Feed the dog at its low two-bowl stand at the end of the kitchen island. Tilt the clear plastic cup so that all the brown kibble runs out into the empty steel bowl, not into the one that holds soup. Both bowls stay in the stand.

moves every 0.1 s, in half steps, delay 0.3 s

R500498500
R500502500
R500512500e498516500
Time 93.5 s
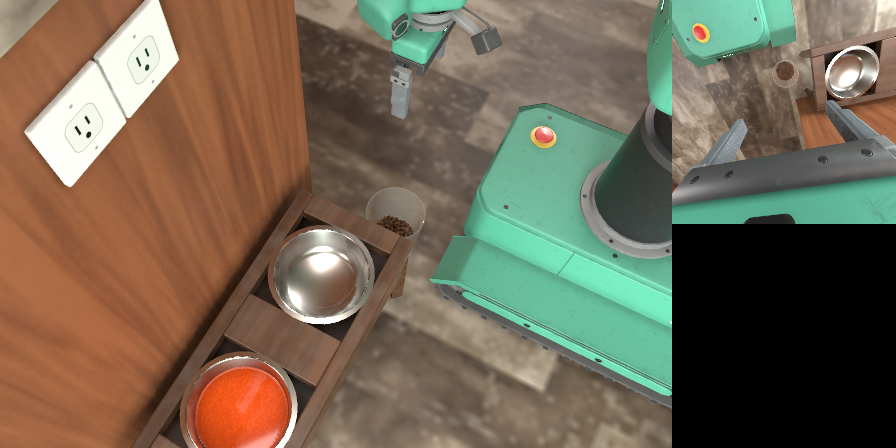C563 R528676395499600500452500412110e524550394

R500524500e500528500
R502536500e500540500
R502546498e498550500
R500556500e494560499
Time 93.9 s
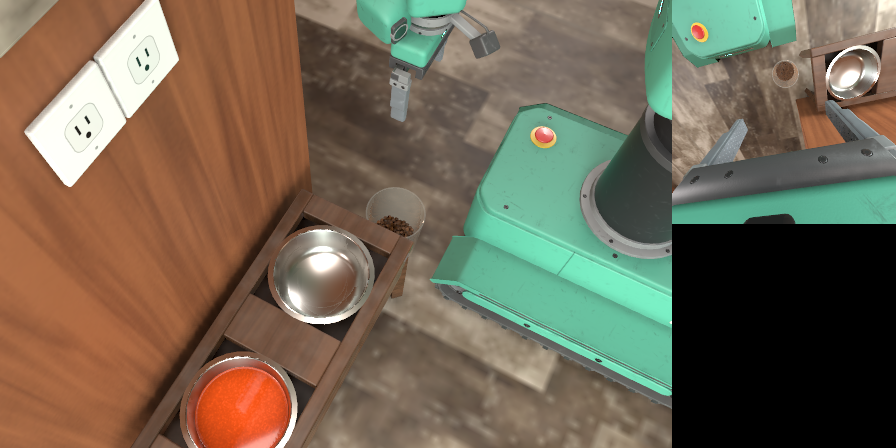C563 R528679395499600500452500412110e524552394

R500558500e494560499
R500538500e496542502
R500530500e500534500
R500538500e500540500
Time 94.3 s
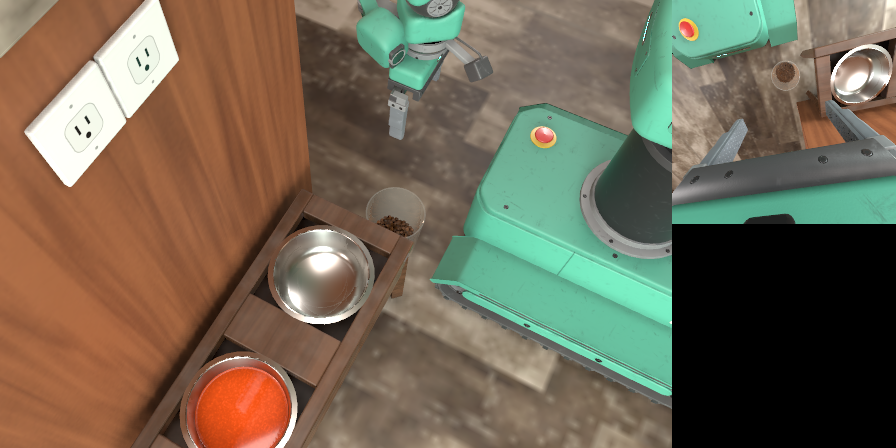C563 R528691395499600500452500412110e524563394

R500542500e500544498
R500540500e500544498
R500538500e500542500
R500536500e500538502
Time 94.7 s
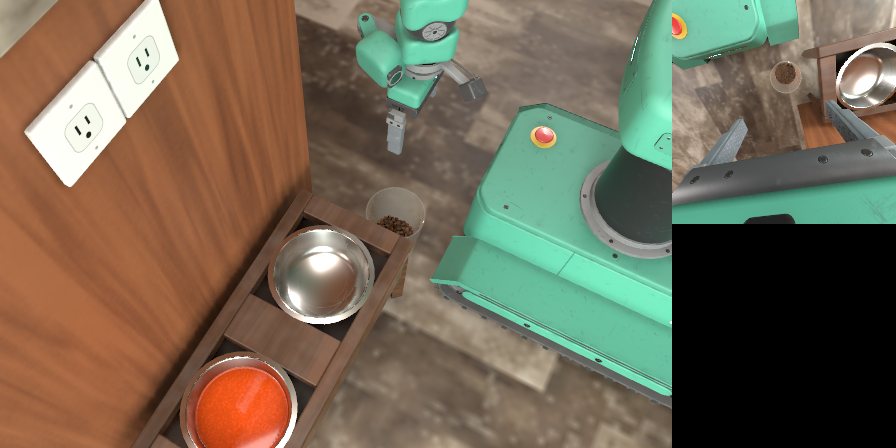C563 R528698395499600500452500412110e523572394

R500528498
R502516498
hold
R500500500
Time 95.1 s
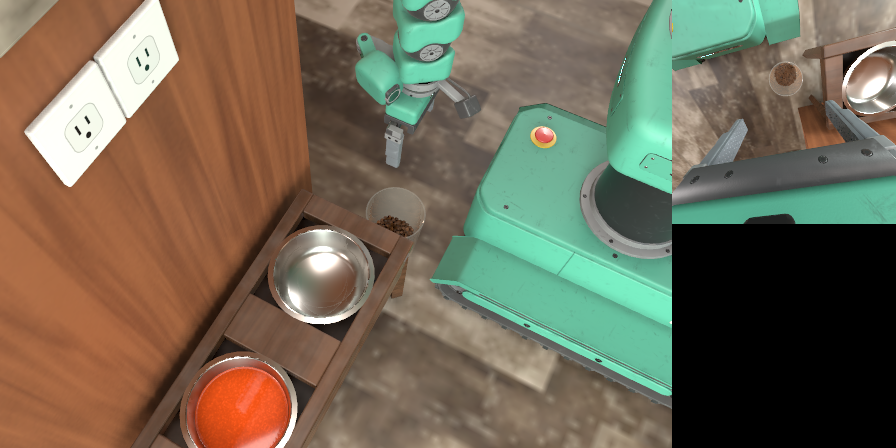C563 R528708395499600500452500412110e524582394

hold
hold
R502498502498492502460
R501498506498482504460
R501500508497472506460
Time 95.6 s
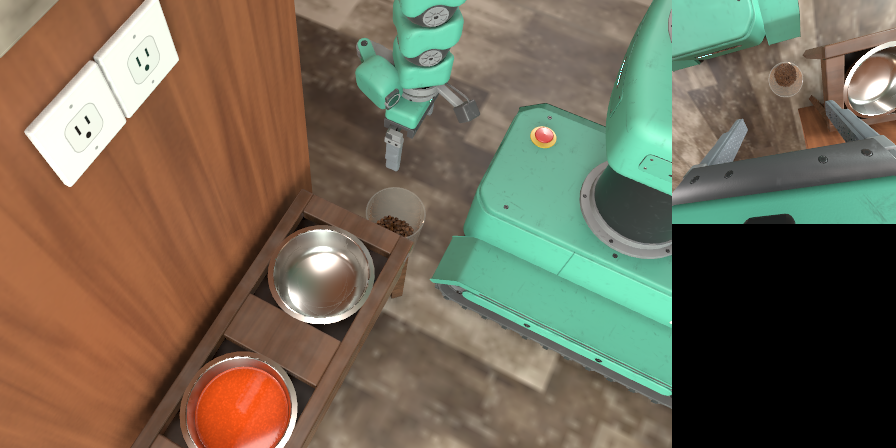C563 R528710395499600500452500412110e523584394

R501500508495466508477
R503502508493464507500
R505502510494464505500
R505504508495464506500
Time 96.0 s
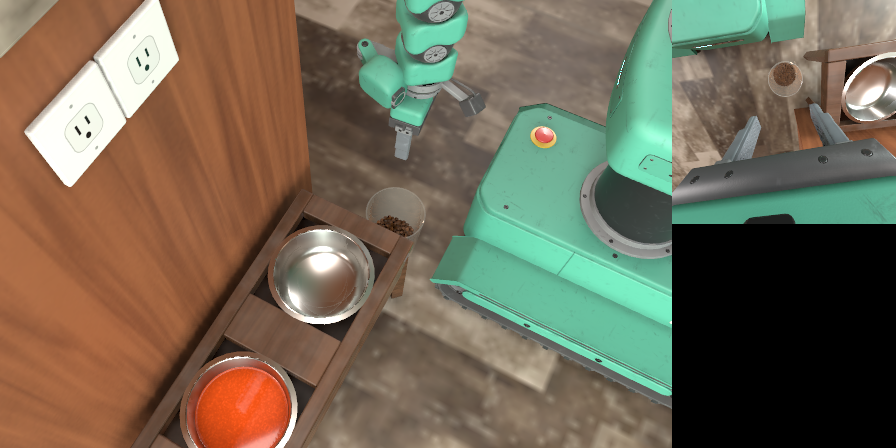C563 R528710396497600498463497407070e524584396

R503506508495464508500
R503508508493464507500
R505508508493464507500
R505510508495464508500
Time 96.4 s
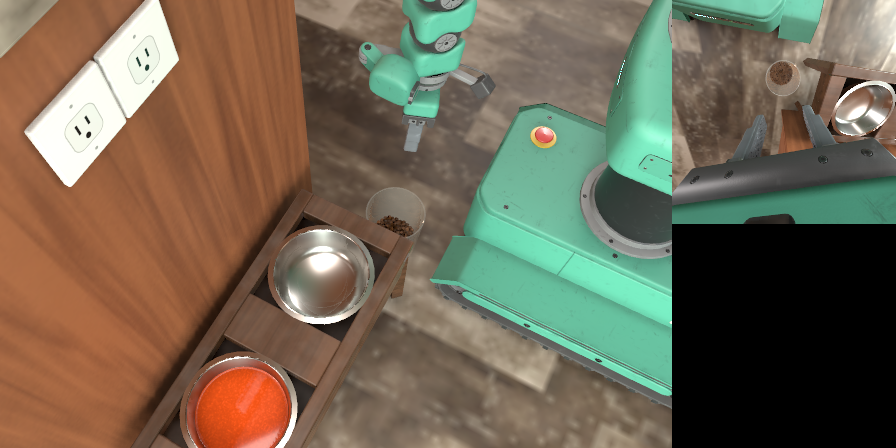C563 R529711398493600493491492401052e525586403

R505512506495464506500
R505514506495466506500
R505514506495464508500
R505516506493464507500
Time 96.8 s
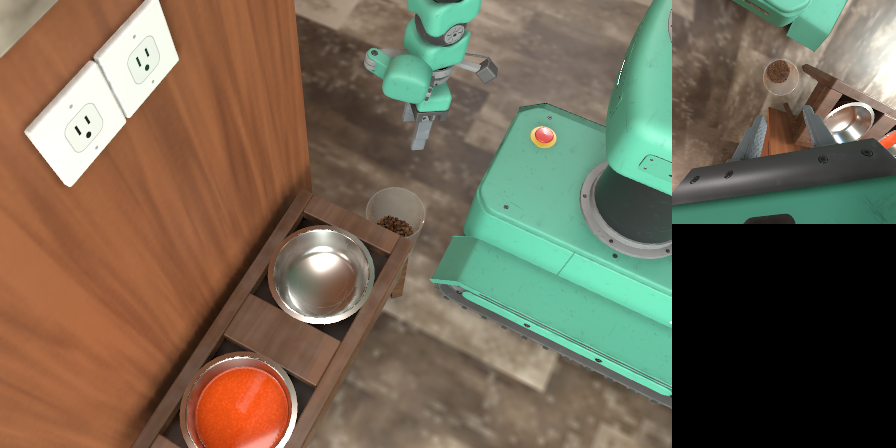C563 R530713400490599487520489403052e526589409

R503518508493464507500
R501518508495464508500
R504520504495464508500
R508522505495464508500
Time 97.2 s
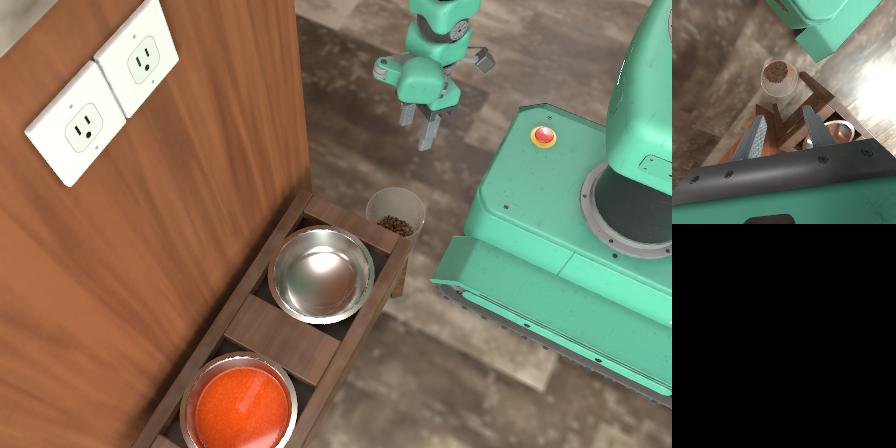C563 R531717401490598480546487412052e526594414

R509524507495464506500
R505526506495466506500
R503526506495466508500
R503528506495464508500
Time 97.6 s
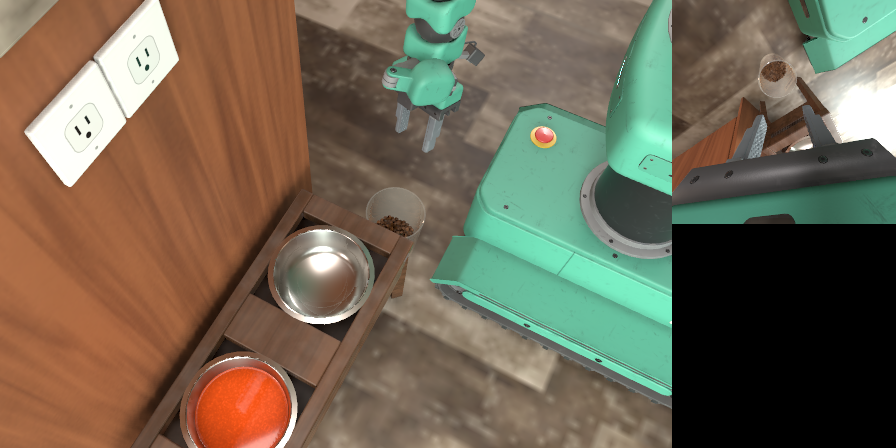C563 R531722403491596474569487429052e525600417

R506530505493464507500
R508532505493464507500
R503532506495464508500e505538510
R503534506497464508500
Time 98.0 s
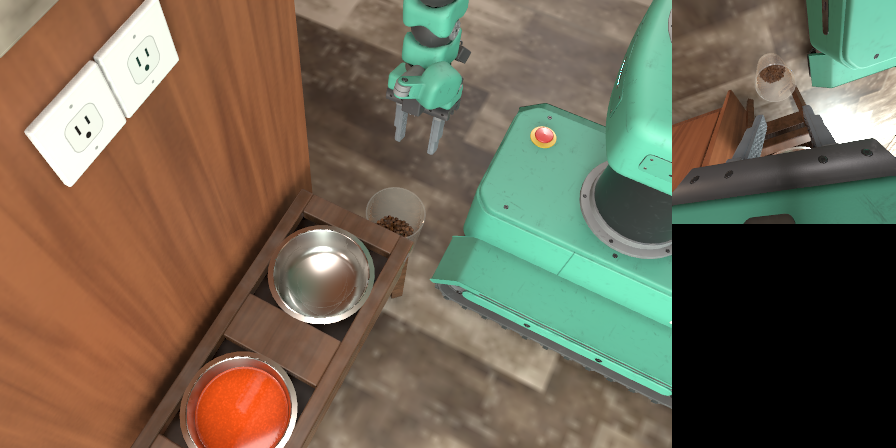C563 R533729404495595469587488451052e524607420

R508538505495464508500
R504540504495464508500
R504540504495464508500
R504542502495464508500
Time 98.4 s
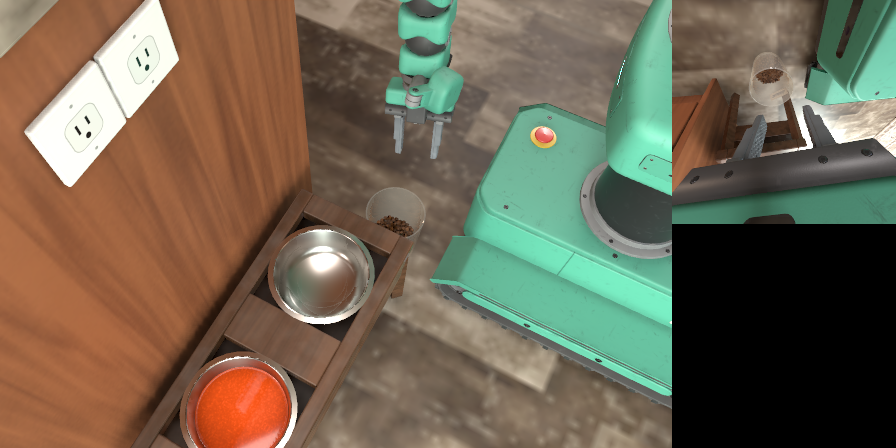C563 R534737405500593464597492478052e525616423

R504542502495466508500
R506544503495466508500
R504546502495466508500
R502542502495468506500
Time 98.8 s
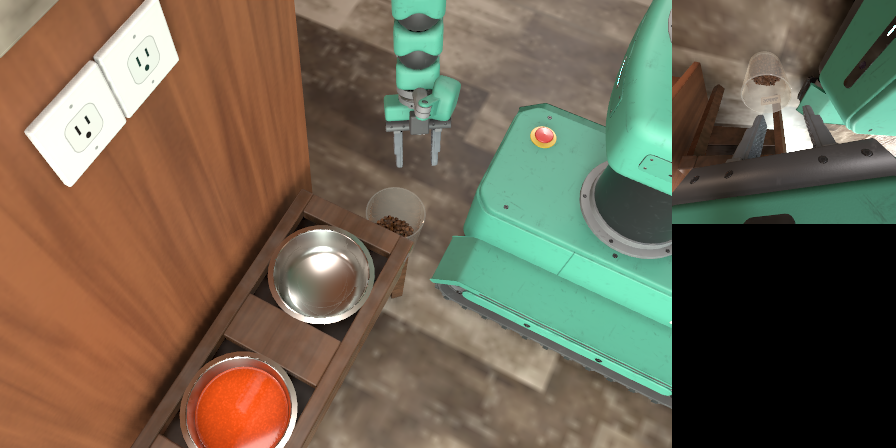C563 R535745405505592461600496503052e527626430

R502536502497474506500
R502528504499480506500
R502518500500486504500
R502508500
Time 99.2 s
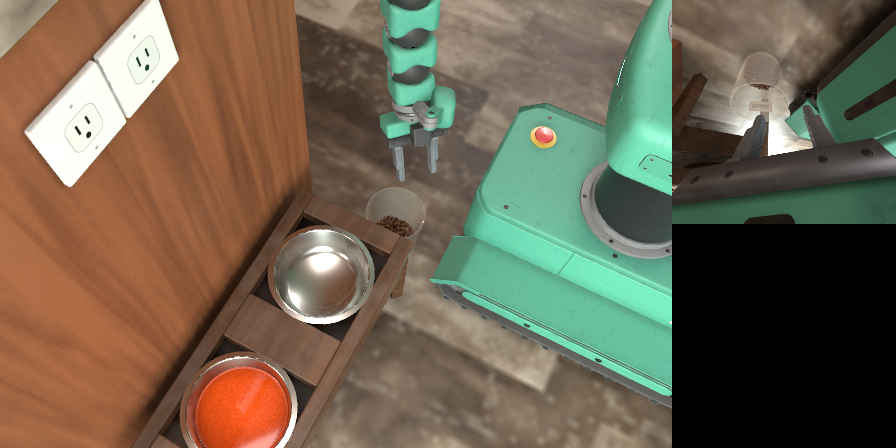C563 R536756406511591459596501529052e527637437

R502502500500498500500
R500498500
hold
hold
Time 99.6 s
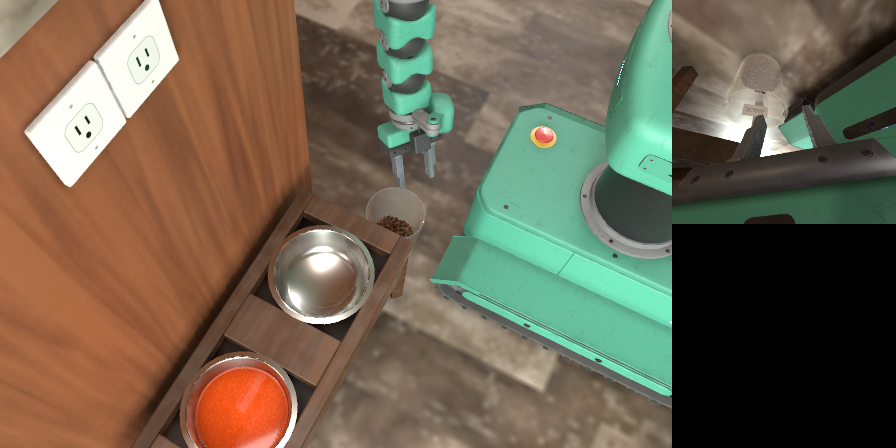C563 R536762406514590460591505542052e527642439

hold
R500496500
hold
hold
hold
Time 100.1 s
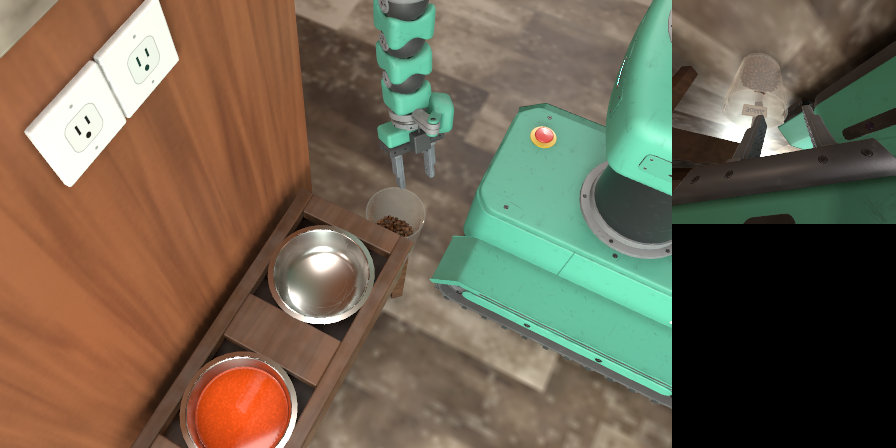C563 R536762406514590460590505542052e527642438

R503512490
R506530482
R506544476
R504552474
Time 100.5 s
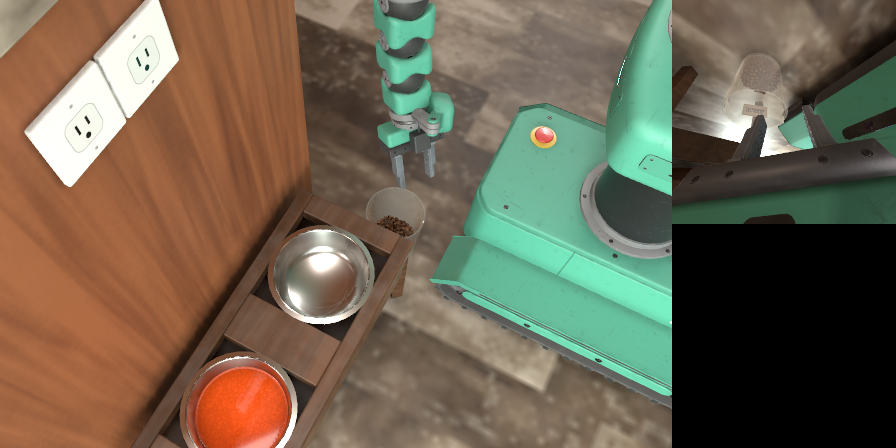C563 R536762406514590460591505542052e527642438

R506554472
R510548475
R508534483
R505524486
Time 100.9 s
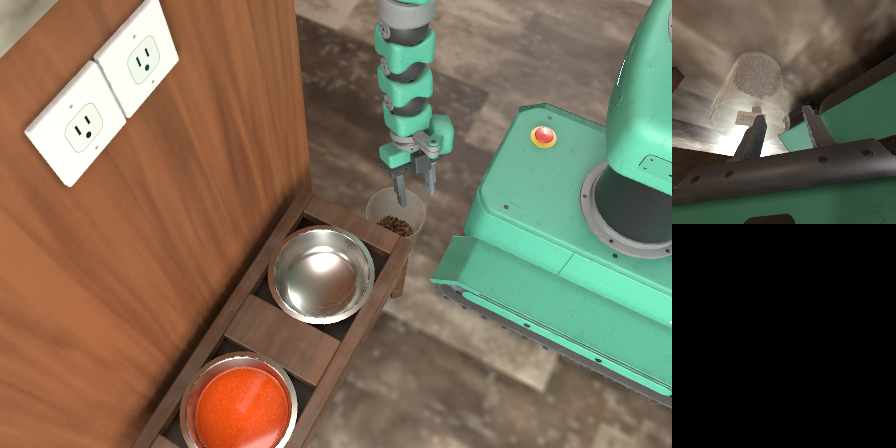C563 R537771402514590460591504542052e527652436

R501512494
hold
R498496502
R500496502502500500494
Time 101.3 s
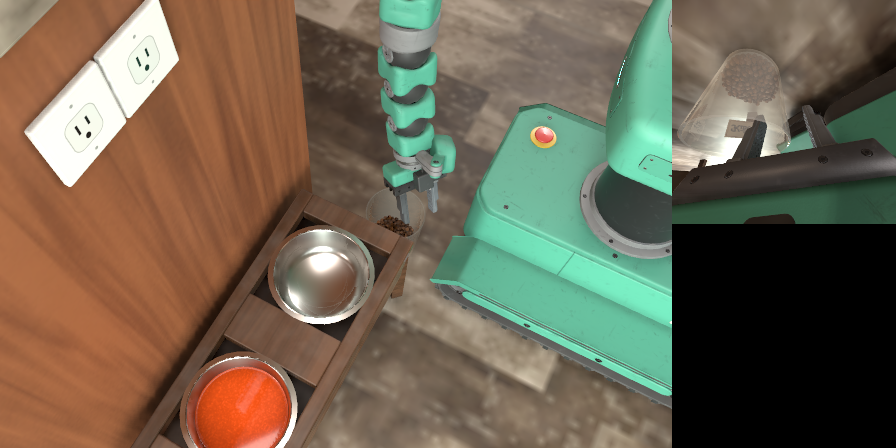C563 R539781397515590460591504542052e528661433

hold
hold
hold
R498498500500500502494
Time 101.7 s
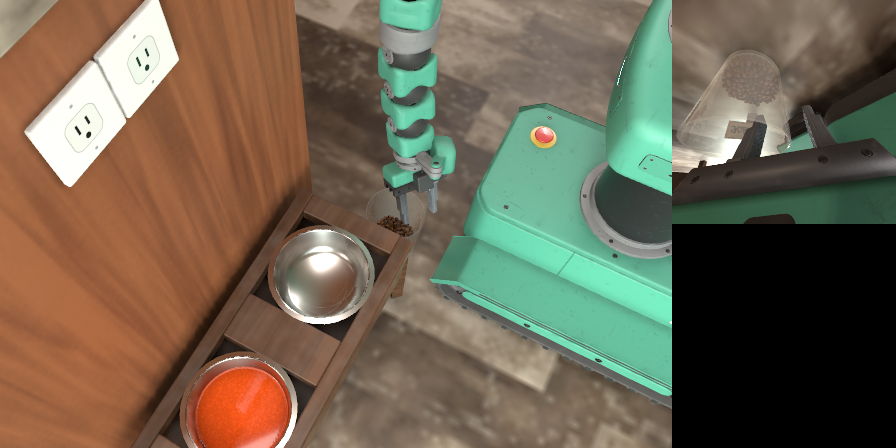C563 R539781397514591460590504542052e528662433

hold
R500498500500500500494
hold
R500496500500500500494
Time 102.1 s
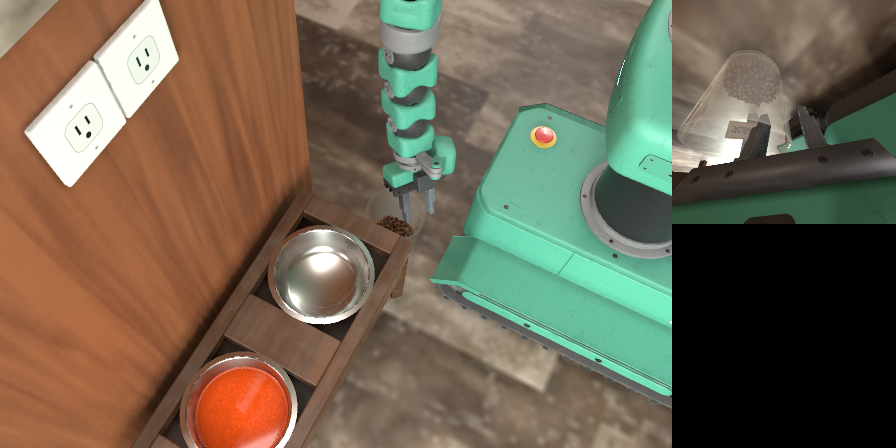C563 R539781397514591460591505542040e528662433

hold
R500498500500500500494
hold
R500498500500500500494
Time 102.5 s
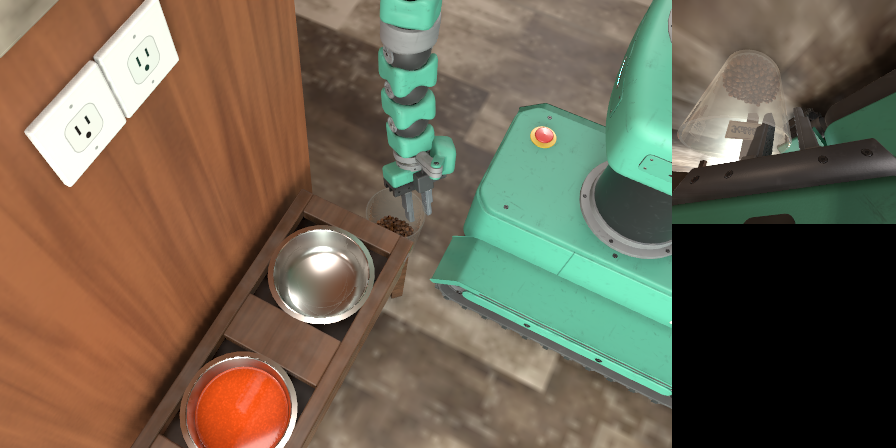C563 R539781397514591460591505542028e528662433

hold
R500498500500500500494
hold
R500498500500500500497
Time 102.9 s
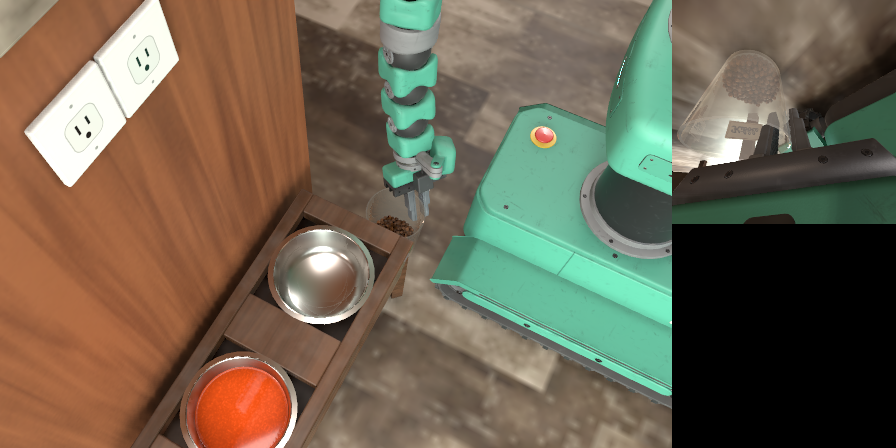C563 R539781397514591460591505542016e528662433

hold
hold
hold
R500498500500500500497
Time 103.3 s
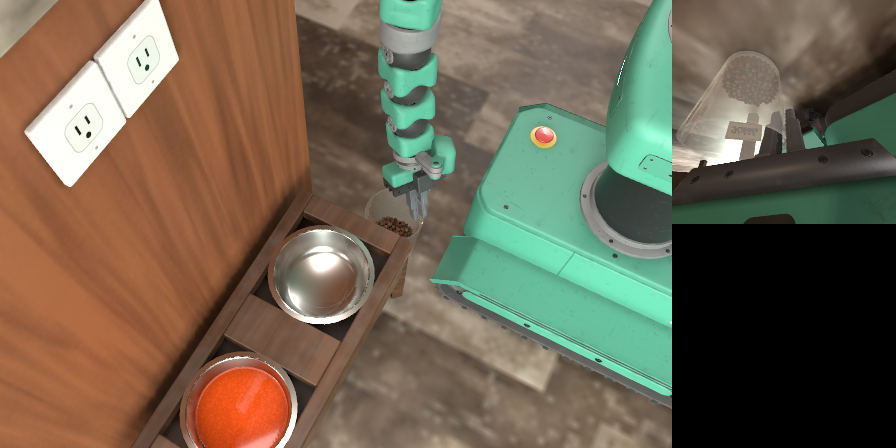C563 R539781397514591460590505542007e528662433

R500498500500500500504
hold
hold
hold
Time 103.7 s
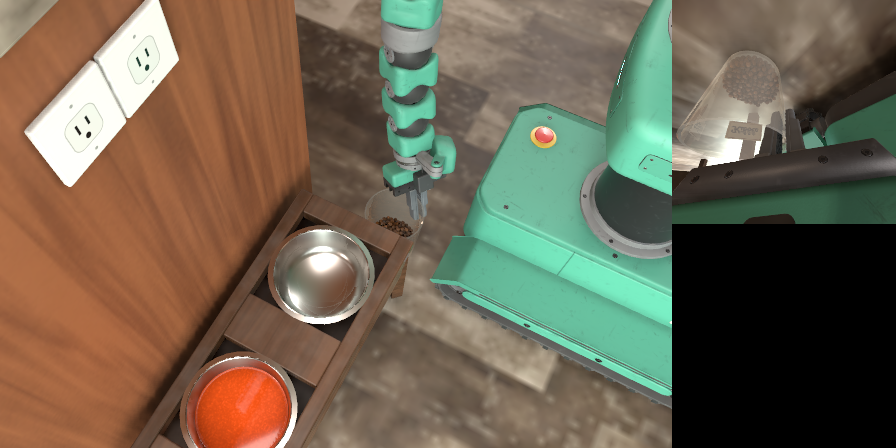C563 R539781397513590459590506542007e529662434

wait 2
R500480500
R500458500502502498500
R500438500500506500500
R504424496498510500500
R506418497498516500500
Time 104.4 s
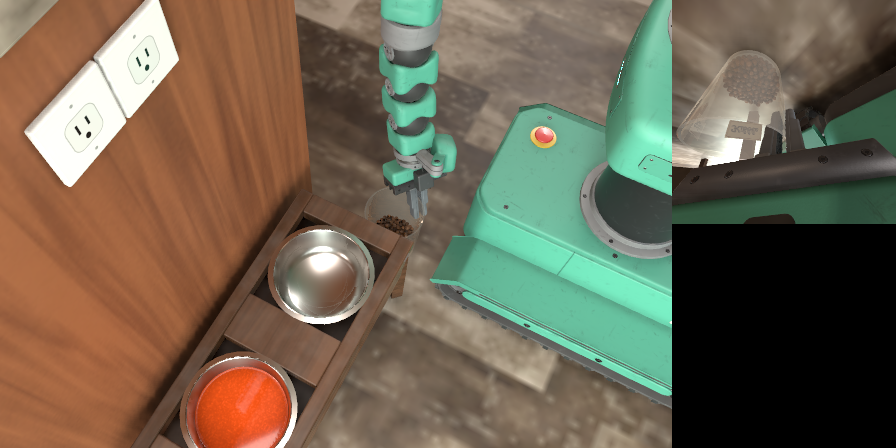C563 R539778397514591460591505542007e529660434

R504418496498522500500e519420464
R507418493498526498500e513424441
R507418491498530498500e509424424
R503424490498532500500e497438421
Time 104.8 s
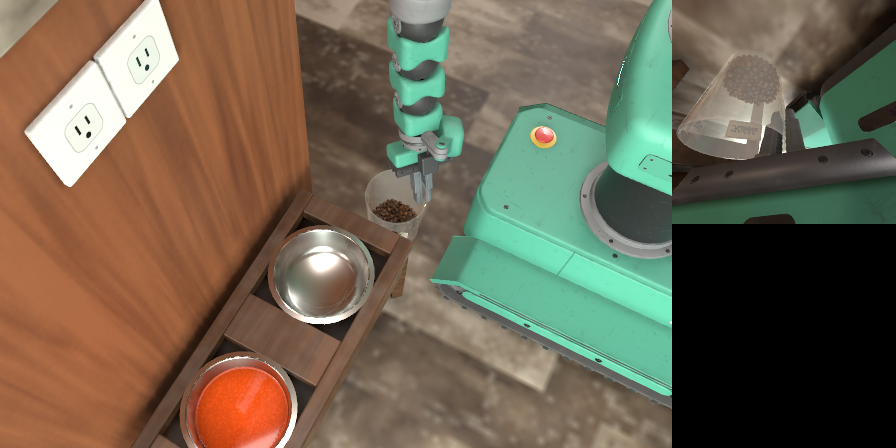C563 R539764397511591460594504535006e531645432

R499432488498532500500e485452422
R497434488500532500500e478458432
R493434483500532500500e474458452
R494434477498534500500e479456466
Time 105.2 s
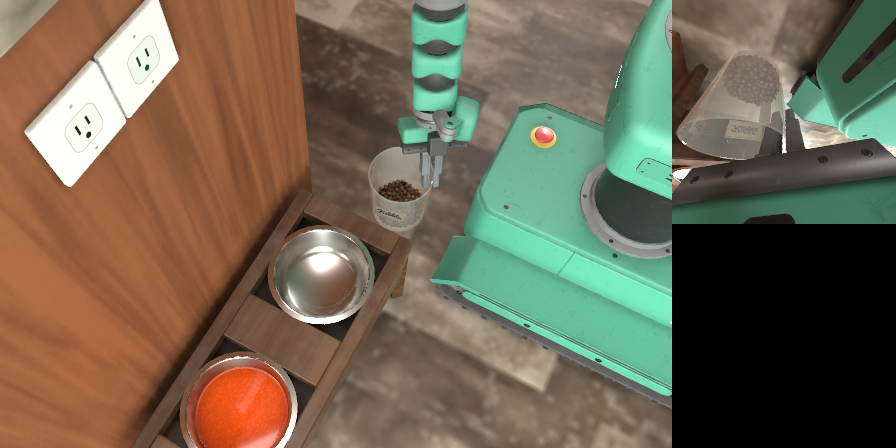C563 R540746395501591458599504511006e533628415

R494438475498536500500e489460467
R492440477498536502500e495456469
R490446479500536500500
R484450475498536500500
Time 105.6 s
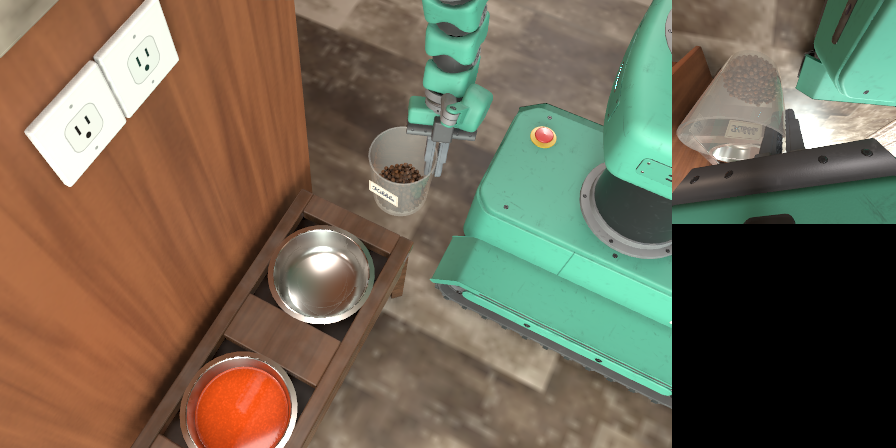C563 R539732392491591460599504485006e529618402

R478454472498536500500
R471458467498536498500
R469462463496536496500
R465462461497534492500
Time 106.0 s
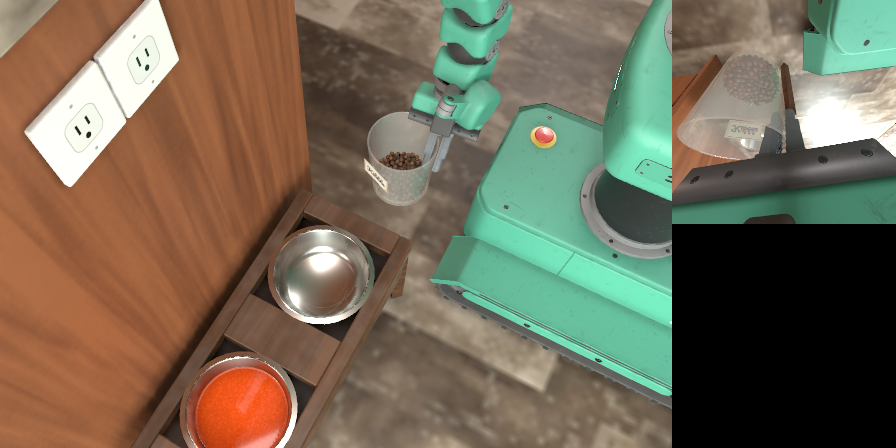C563 R536721388480591464591504458006e528608396

R462464457495532490500
R460466454493532489500
R460472452491532489500
R456474450489532489500
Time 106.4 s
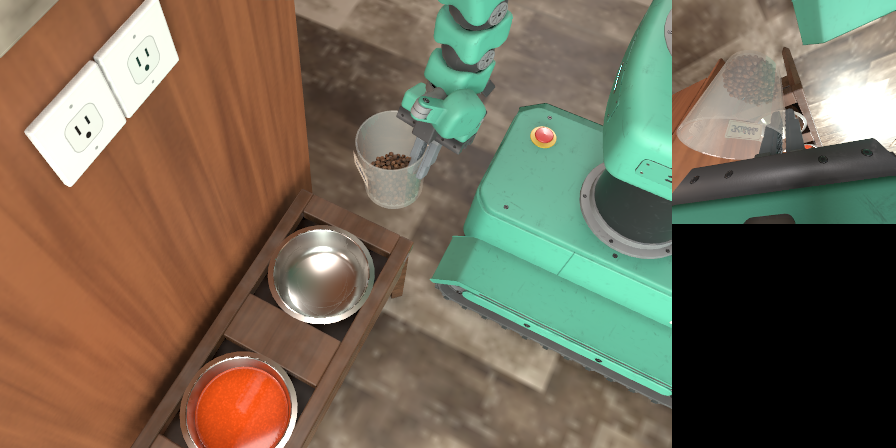C563 R529713380476592469576498435006e527597394

R452478448489532489500
R450480448489530489500
R453482446487530489500
R453484444485532489500
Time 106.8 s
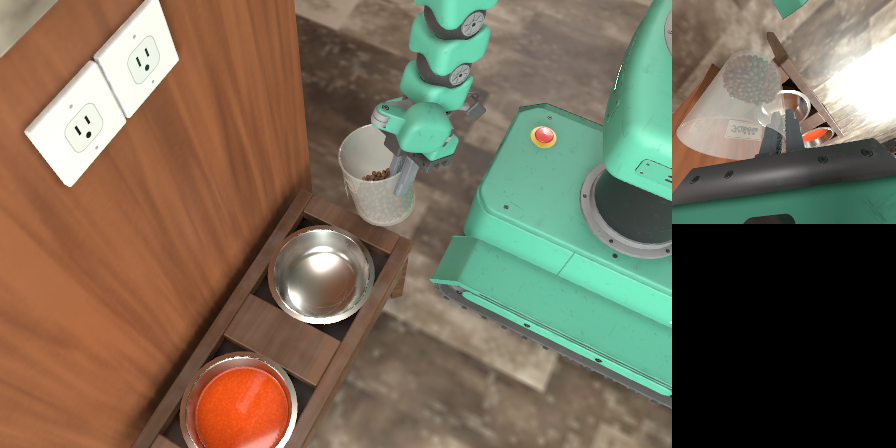C563 R520708369477592468557486419006e526588397

R451486444485530491500
R453488442485530491500
R453488442483530492500
R453490444483530492500
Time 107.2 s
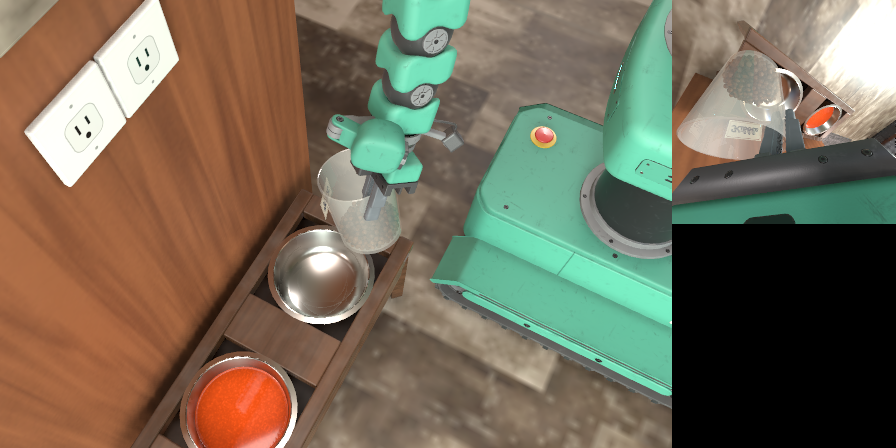C563 R509705357478591465534473410006e524587398

R455490446482530494500
R456490446480530496500
R466492457484524499500
R475492470488518499500
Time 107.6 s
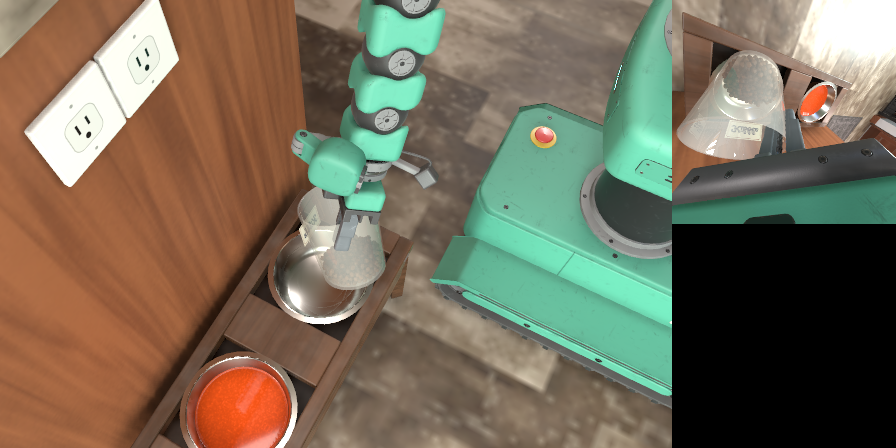C563 R499704344476588458510459409006e524591397

R478492476490514499500
R482494476490514499500
R486496479492514499500
R486496481492512499500
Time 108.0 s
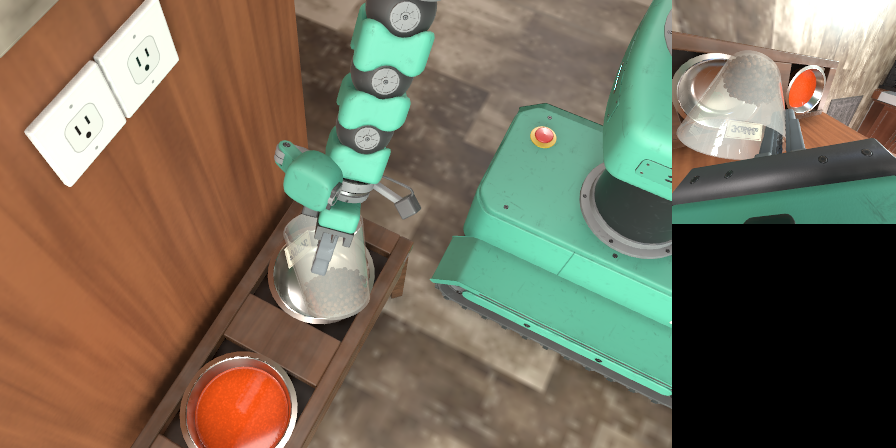C563 R492703336471583453493449414006e526596395

R485496483490512499500e482500480
R485496483490512499500e476494474
R486502473486514499500e477504468
R482506458478522498500e471514459
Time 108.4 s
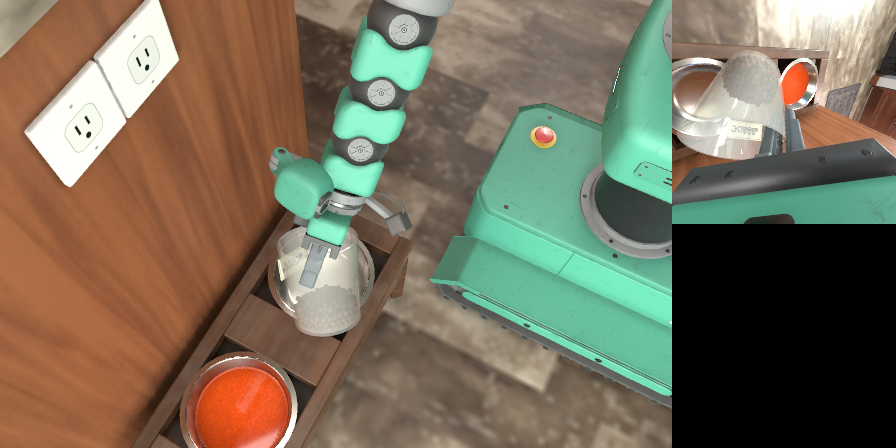C563 R489703331467581451484444418006e529600394

R477502464478528498500e475514460
R473500470478530500500e490522471
R474500474478528502500e502530482
R479498482478524504500e495526488
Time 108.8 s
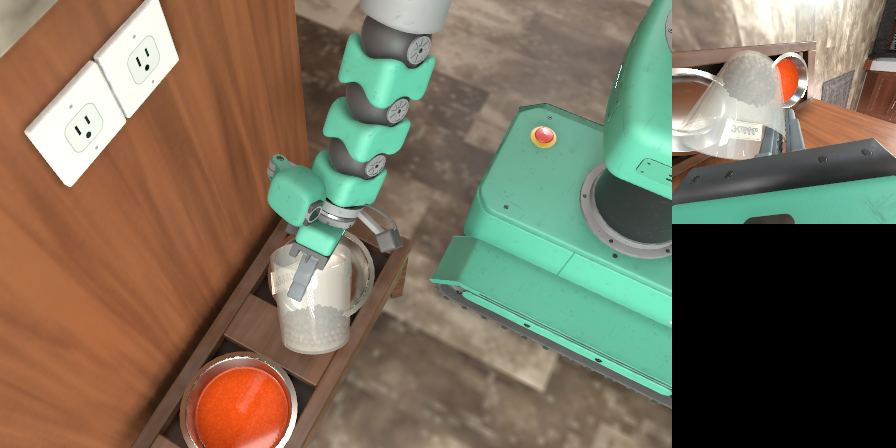C563 R485703326461575447474436428006e524600387

R489500489482518504500e489522487
R496502496490510501500
hold
hold
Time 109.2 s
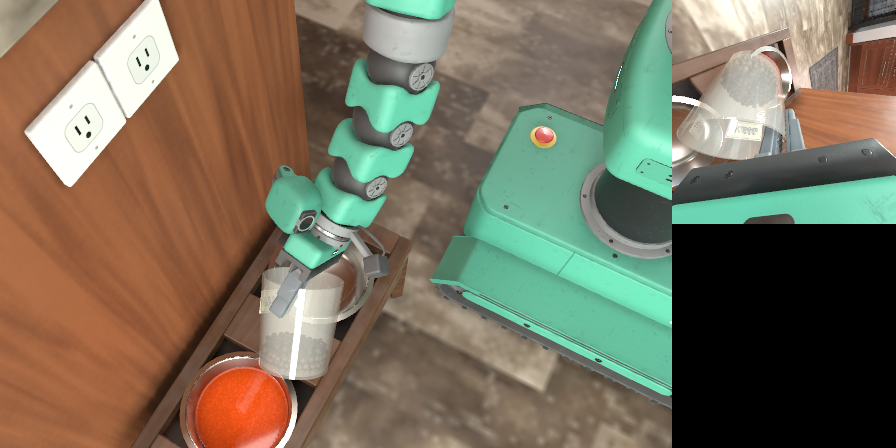C563 R479703320450566444463425445006e522604382

hold
R502496500498500500500
hold
hold
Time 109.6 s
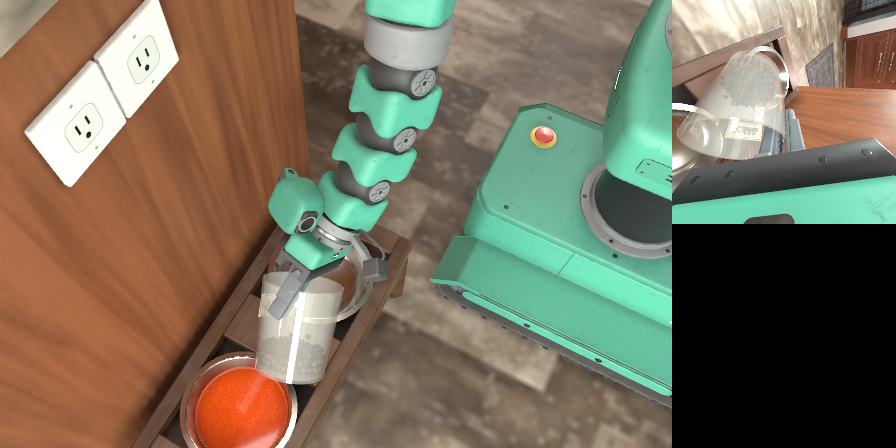C563 R479703320448564444462423448006e521606381

hold
hold
hold
hold
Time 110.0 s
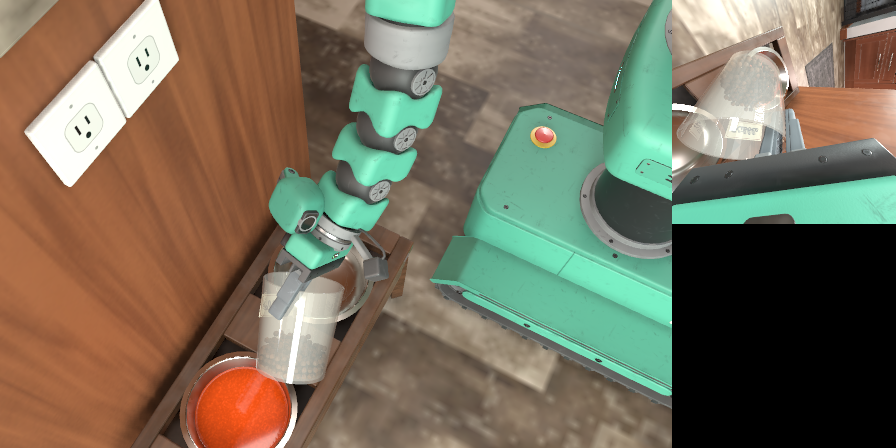C563 R479703320448564443462423448006e521606381

hold
R500498502498500502500
R498500502490504503500
R497500506480506504500
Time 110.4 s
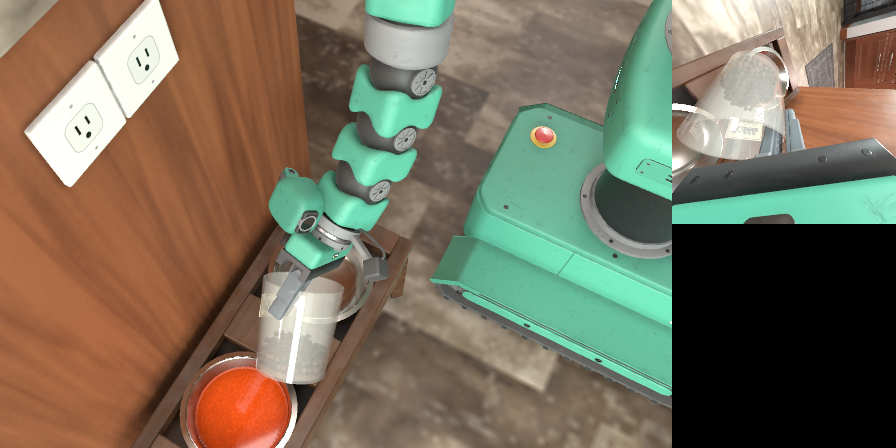C563 R479703320448564443462423448007e521606381

R501500514471506508500
R506504523465504509500
R510502527463500509500
R510498527463500511500
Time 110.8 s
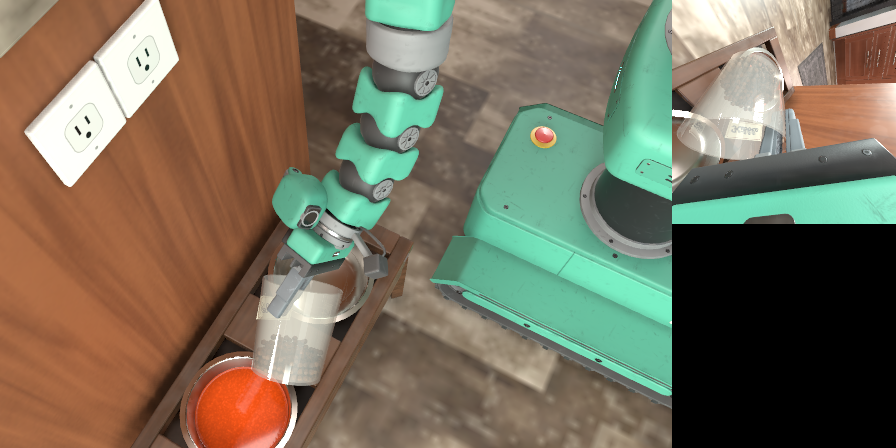C563 R479704321445556439463417458007e521610383

R510494529463500511500
R510490529463500509500
R510490527467500507500
R508488521473500508500
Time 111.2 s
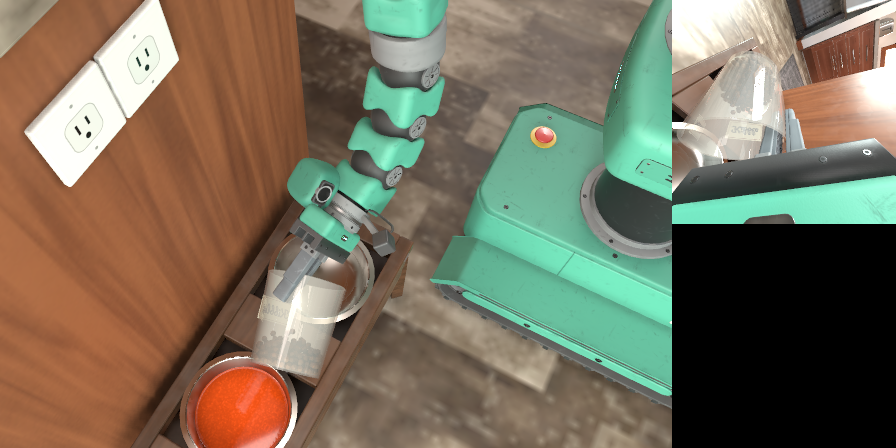C563 R480705326441537428468408479007e520623394

R506492519477500506500
R502490520477500506500
R502490520479500506500
R506494519480500504500
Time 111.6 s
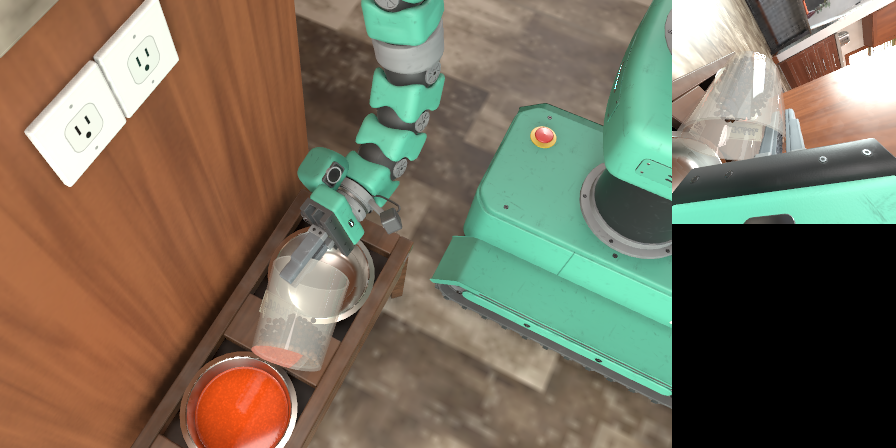C563 R482703332440513421474403503006e520635401

R507494517480500504500
R505494516479502506500
R504494518479502506500
R504496518482500504500
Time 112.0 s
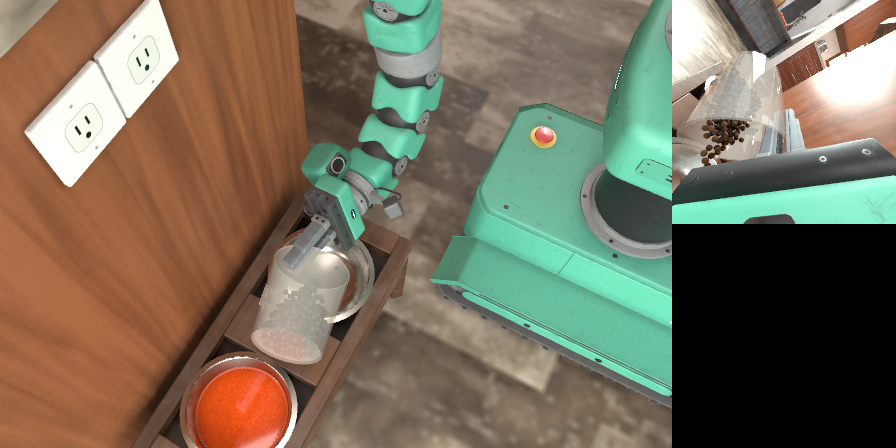C563 R483702336440499420477404518006e520643405

R502494518479500506500
R504498518480500504500
R506498519480502504500
R504498518482502504500
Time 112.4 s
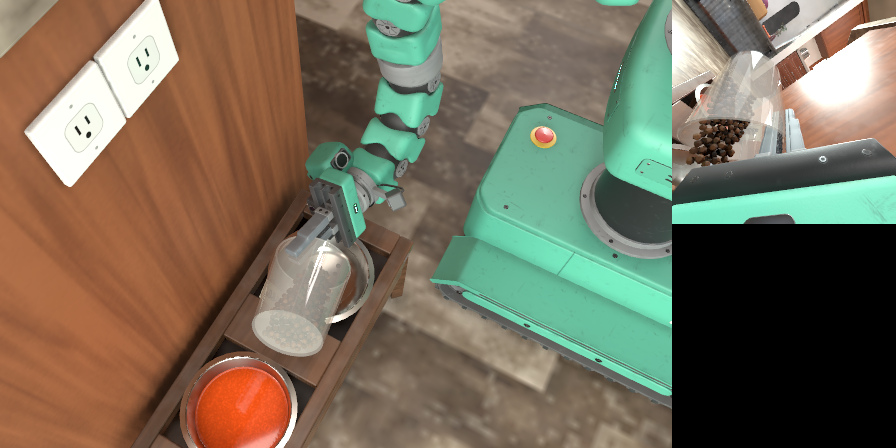C563 R484701340440485421481407532006e521652407

R503498516484500505500e505540506
R503502512486500503500e503540514
R503498506e501524514
R502496502498500502500
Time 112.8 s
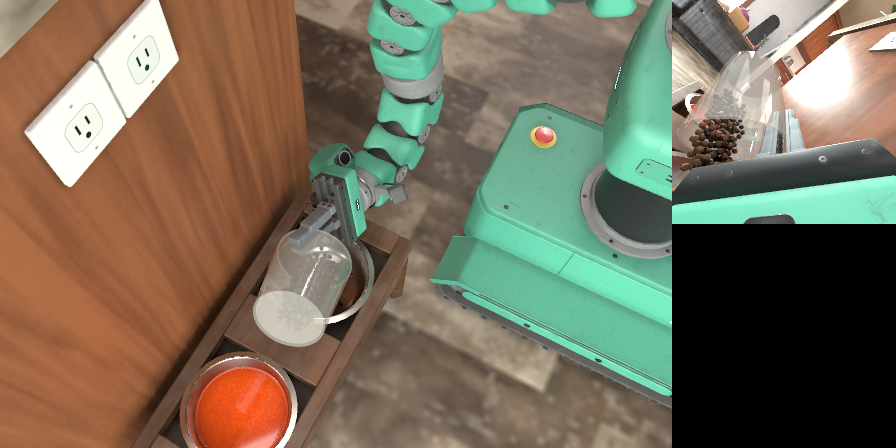C563 R485701344441472425484412545006e523661408

hold
hold
R500496500
hold
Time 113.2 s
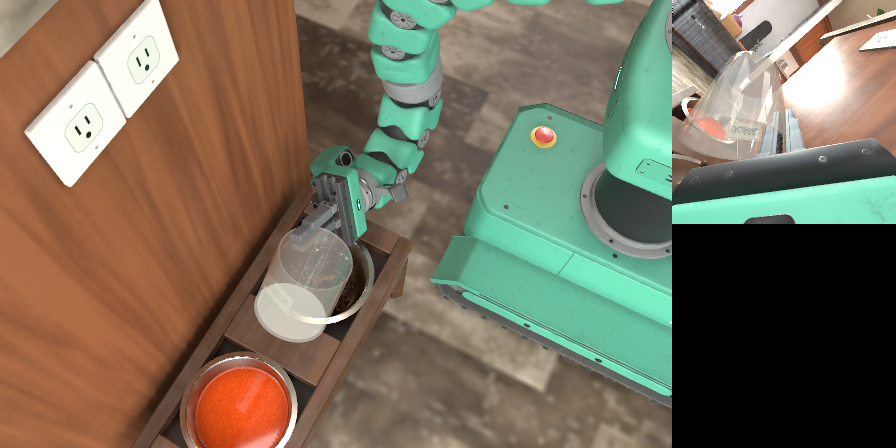C563 R485702345441467426486414550006e523666410

hold
hold
hold
hold
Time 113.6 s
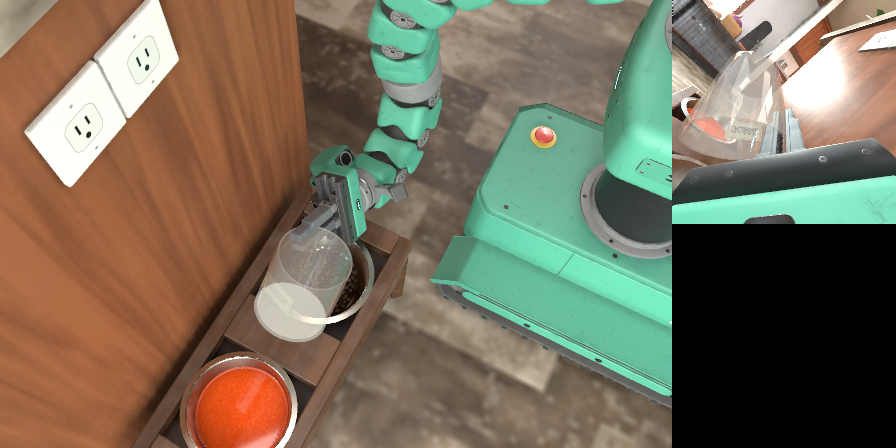C563 R485701345441467426486414550006e523666410

hold
hold
R499496492508500499500
R498494482518500496500
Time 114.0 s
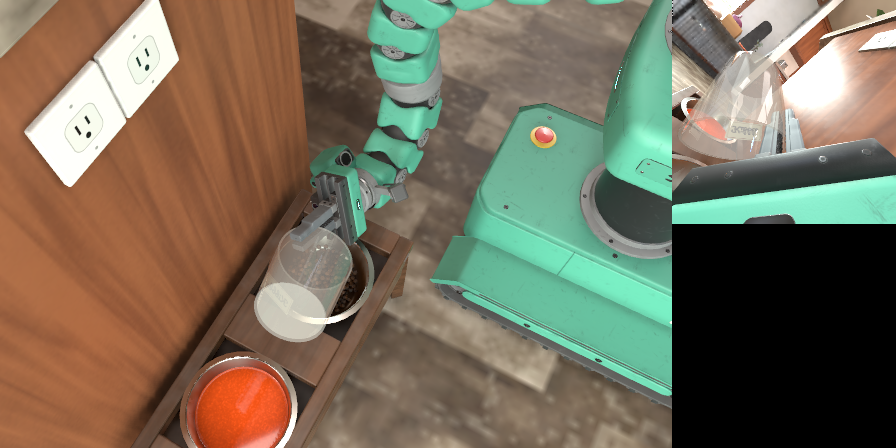C563 R485701345441467426486414550006e523666410

R494494471529500492500
R495500467535500491500
R493498465535498491500
R493502465535498491500
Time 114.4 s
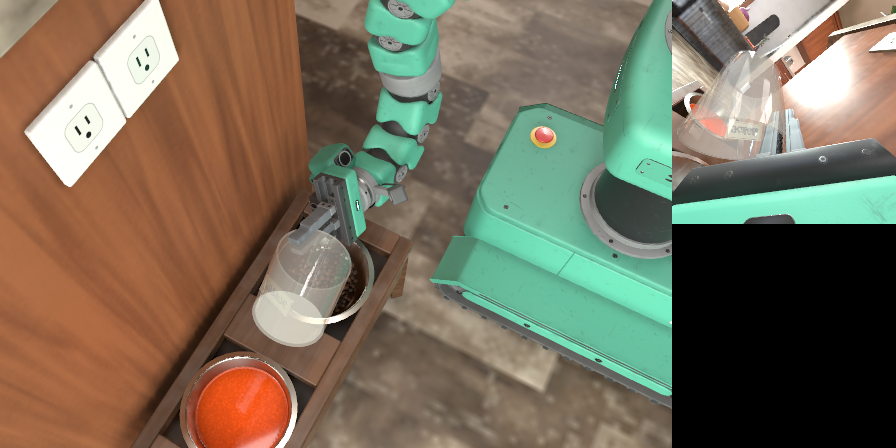C563 R485701343440476424484410541006e522661410

R491502467537498491500
R493506467537500489500
R491506467537500491500
R493508467535498491500
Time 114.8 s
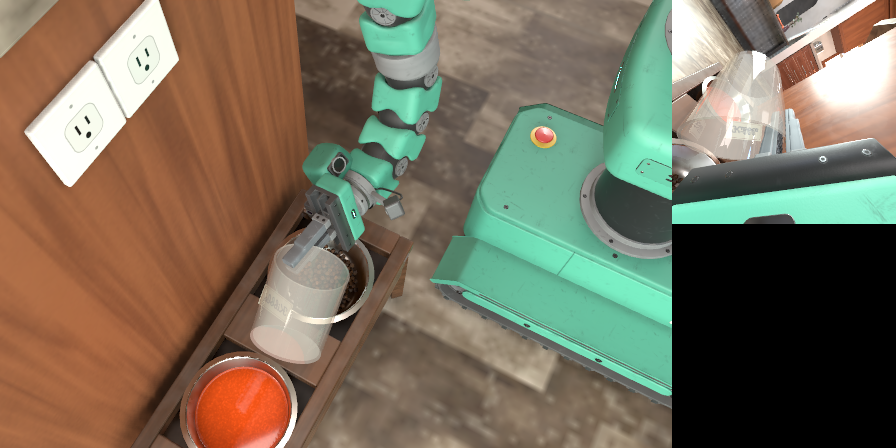C563 R483702335439501420478404515006e518645406

R493504469535500491500
R496502474537498491500
R502494482535492491500
R509492493533486493500
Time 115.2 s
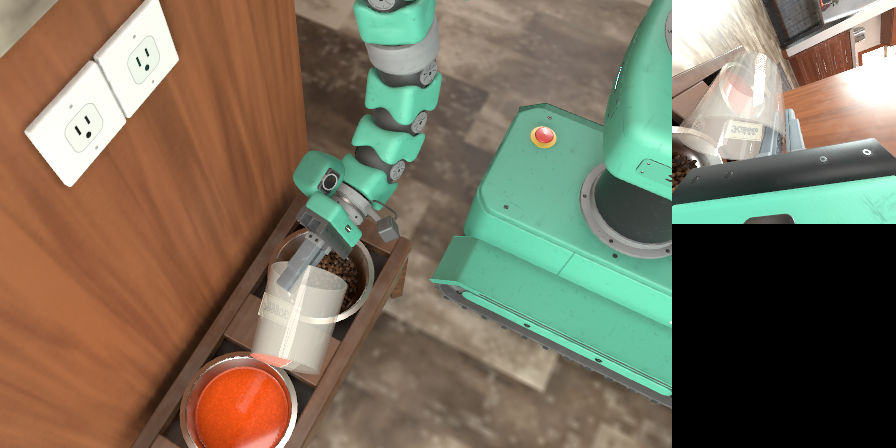C563 R481704328441527424471405489006e516630396

R514488505529478494500
R523490516526474496500
R526488524524472498500
R528488528522472500500
